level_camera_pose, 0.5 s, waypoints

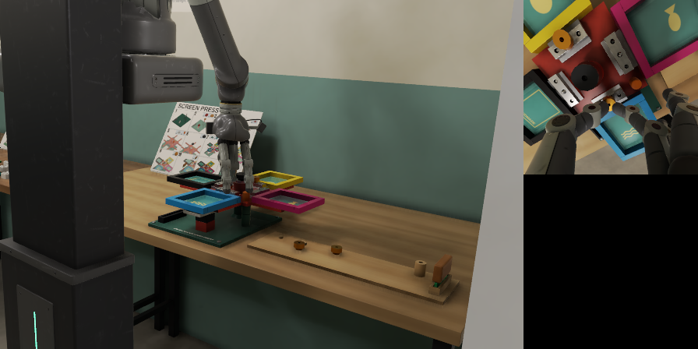R -75 330 1379, 0 100 0, 33 0 -95, 4, tips 0 -15 174, 30 95 176, 0 12 177, -30 95 176. Base. Camera 1267, 1 22 97, 100 -5 0
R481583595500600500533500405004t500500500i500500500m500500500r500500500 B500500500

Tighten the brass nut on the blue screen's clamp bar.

R480583595500600500433500426000t500504498i500507496m500492496r500507496
